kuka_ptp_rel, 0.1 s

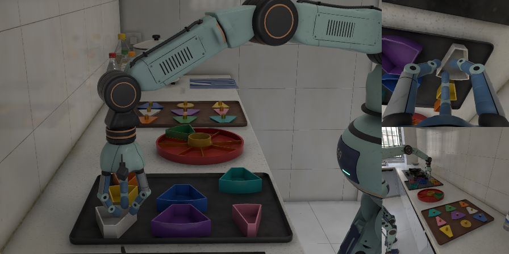R joints -21 70 43 -2 63 44, 641 252 59, 1 0 -100, 93 -37 1, 21, tips 0 -19 147, 16 9 146, -16 10 146. Torso joints 315. Base. Camera 502 1127 514, 0 -95 -30, -100 1 -1

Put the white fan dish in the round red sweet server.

PTP_REL {A1 0.04, A2 0.51, A3 -0.12, A4 0.00, A5 -0.39, A6 -0.03}
GRIP(14.0)
SET_thumb({thumb_x 0.0, thumb_y 2.3, thumb_z 0.0})
SET_index({index_x -1.4, index_y -1.2, index_z 0.1})
SET_middle({middle_x 1.5, middle_y -0.7, middle_z 0.1})
